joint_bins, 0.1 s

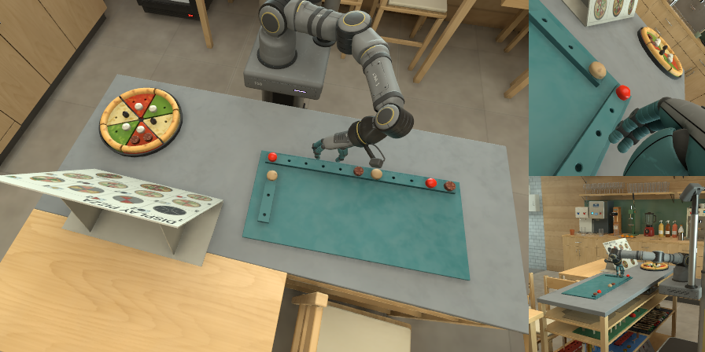R joints -72 78 -85 57 40 101 101, 473 243 70, 0 0 -100, 0 -100 0, 43, tips 13 12 105, 18 67 105, 3 67 105. Torso joints 464. Base. Camera 880 164 763, -40 -11 -91, -24 97 -1

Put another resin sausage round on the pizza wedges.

128 128 128 127 128 129 129 136 128 128 128 128 128 128 128 128 128 128 128 130 128
